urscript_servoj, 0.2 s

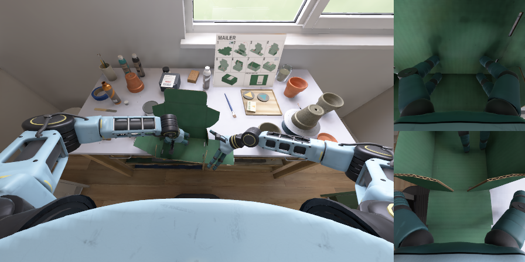R joints 48 53 -90 106 86 -31 44, 376 -66 774, 6 66 -74, 100 -10 0, 112, tips 19 -94 113, 19 93 114, -19 94 113, -19 -94 113. L joints 64 37 -100 105 -131 68 164, 428 103 771, 22 -2 -98, 10 100 0, 70, tips 18 43 131, 19 -43 131, -19 -43 131, -19 43 131. Torso joints 711. Base. Head 1 59. Camera 117 0 1395, 51 1 -86, 1 -100 0
servoj([0.8379, 0.9284, -1.5661, 1.8571, 1.4956, -0.5426, 0.7736]) # right
rq_move(0) # right
set_thumb([0.019, -0.094, 0.113]) # right
set_index([0.019, 0.093, 0.114]) # right
set_middle([-0.019, 0.094, 0.113]) # right
set_ring([-0.019, -0.094, 0.113]) # right
servoj([1.1209, 0.6381, -1.7454, 1.8327, -2.2779, 1.1883, 2.8538]) # left
rq_move(95) # left
set_thumb([0.018, 0.043, 0.131]) # left
set_index([0.019, -0.043, 0.131]) # left
set_middle([-0.019, -0.043, 0.131]) # left
set_ring([-0.019, 0.043, 0.131]) # left
set_torso([0.711])
set_base([0.000, 0.000, 0.0000])
set_head([0.0128, 1.0379])

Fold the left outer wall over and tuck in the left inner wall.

servoj([0.7959, 0.8955, -1.5387, 1.8126, 1.5977, -0.4969, 0.6555]) # right
set_index([0.019, 0.095, 0.112]) # right
set_middle([-0.019, 0.094, 0.112]) # right
set_ring([-0.019, -0.094, 0.112]) # right
servoj([1.1046, 0.6377, -1.7562, 1.8157, -2.3010, 1.1609, 2.8544]) # left
rq_move(96) # left
set_thumb([0.018, 0.042, 0.132]) # left
set_index([0.019, -0.044, 0.133]) # left
set_torso([0.710])
set_base([0.000, 0.000, 0.0002])
